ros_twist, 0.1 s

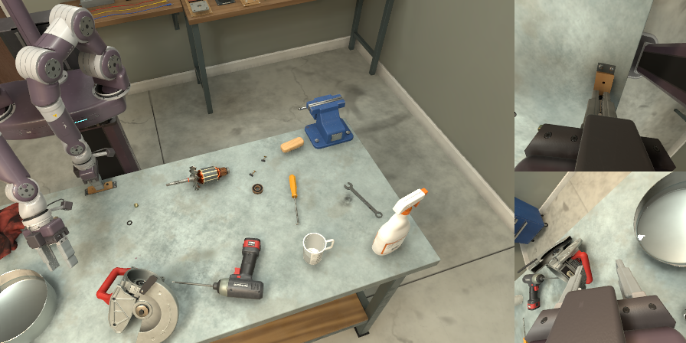R 621 -17 1072, 58 10 -81, -31 -89 -34, 56. L 246 44 924, 0 0 -100, -100 0 0, 8. Base. Camera 1205 389 2007, -60 16 -78, 30 95 -3

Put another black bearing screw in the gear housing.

right_twist: {linear: {x: 0.000, y: 0.000, z: 0.000}, angular: {x: 0.00, y: 0.00, z: 0.00}}
right_gripper: {position: 0.056}
left_twist: {linear: {x: 0.000, y: 0.000, z: 0.020}, angular: {x: 0.00, y: 0.00, z: 0.00}}
left_gripper: {position: 0.005}
cmd_vel: {linear: {x: 0.000, y: 0.000}, angular: {z: 0.00}}
